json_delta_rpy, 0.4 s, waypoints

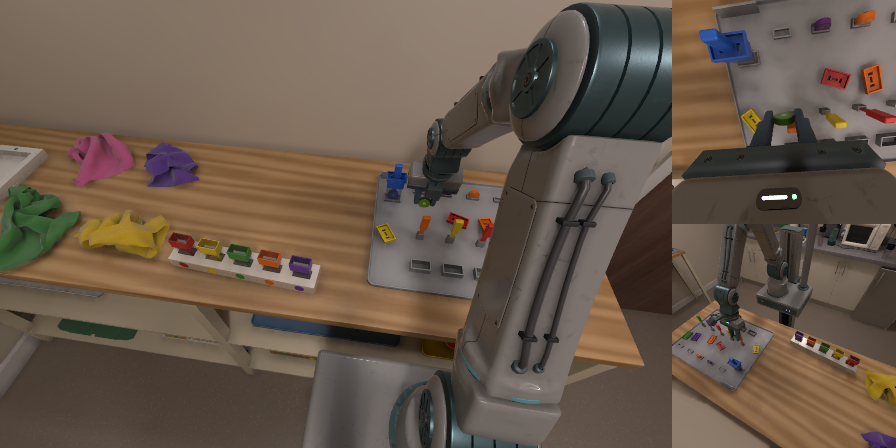R 552 19 989, 20 -1 -98, -4 -100 0, 30. Base. Camera -2 162 1574, 60 9 -79, 15 -99 0

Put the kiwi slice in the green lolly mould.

{"arm": {"position": {"x": -61.4, "y": 141.4, "z": 13.8}, "rotation": {"roll": 0.5, "pitch": 0.0, "yaw": -0.5}}, "base": {"forward": 0.2, "left": 0.0, "turn_left": 0.0}}
